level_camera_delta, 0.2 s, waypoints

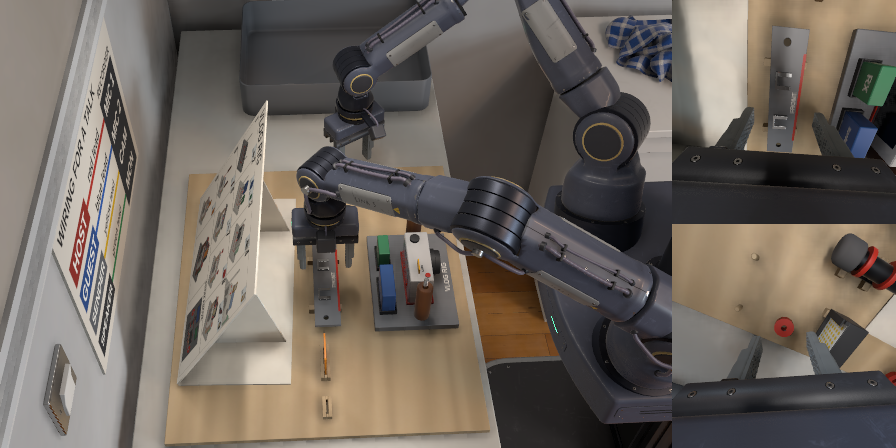R 37 1184 1167, 1 100 0, -84 0 -54, 53. L -17 1172 901, 0 100 0, 100 0 5, 70. Base. Camera 1263, 0 77 64, 100 0 0

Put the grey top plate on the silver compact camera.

R500500500 L500530500500500500500 B500499500
